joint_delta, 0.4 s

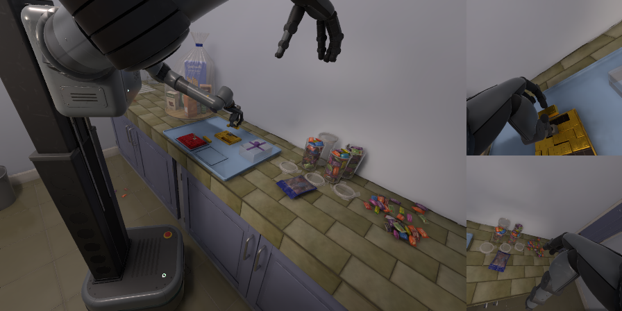R joints 81 79 -44 97 -98 88 -143, 567 -204 1291, 1 0 -100, 100 0 1, 96, tips 17 -11 123, 29 104 124, 6 105 125, -18 105 121. L joints 14 57 -42 102 14 -74 92, 549 364 837, -2 1 -100, -72 -70 1, 4, tips 17 -30 108, 25 -57 109, 6 -45 63, -14 -43 57. Torso joints 718. Base. Camera 304 -714 1345, 19 82 -54, 98 -17 8

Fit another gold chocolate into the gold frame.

Rt500500501i500500500m500499500r500500500 L501475483447478539503496t501492496i499507496m500500500r500501501 B500500500
